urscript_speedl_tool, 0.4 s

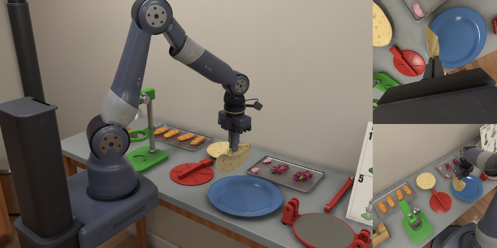R 146 537 1118, 0 100 0, 58 0 -82, 3. Base. Camera 690, -1 37 93, 100 2 0

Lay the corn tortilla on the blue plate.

speedl(in_tool([-0.040, 0.022, 0.008, 0.00, 0.00, 0.00]), a=5)
rq_move(250)
set_base([0.000, 0.000, 0.000])
